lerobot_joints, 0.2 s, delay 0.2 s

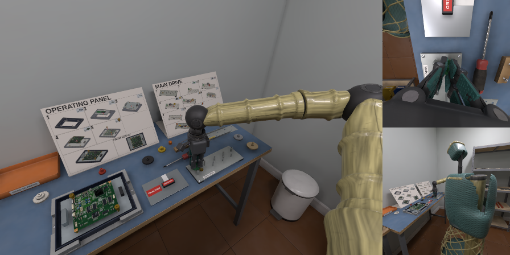R joints 109 56 68 124 95 78 -21, 608 -220 54, 1 1 -100, 100 -7 1, 7. Torso joints 591. Base. Head -20 35. Camera 133 -30 606, 77 -27 -58, -33 -94 0
{"j1.pos": 108.5, "j2.pos": 56.0, "j3.pos": 67.7, "j4.pos": 123.8, "j5.pos": 94.6, "j6.pos": 78.3, "j7.pos": -20.8, "grip.pos": 7, "t1.pos": 590.6, "forward.pos": 0.0, "left.pos": 0.0, "turn_left.pos": 0.0, "pan.pos": -19.5, "tilt.pos": 35.5}

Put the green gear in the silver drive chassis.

{"j1.pos": 108.1, "j2.pos": 55.8, "j3.pos": 67.2, "j4.pos": 123.7, "j5.pos": 93.9, "j6.pos": 77.9, "j7.pos": -20.7, "grip.pos": 0, "t1.pos": 590.5, "forward.pos": 0.0, "left.pos": 0.0, "turn_left.pos": 0.0, "pan.pos": -19.5, "tilt.pos": 35.5}
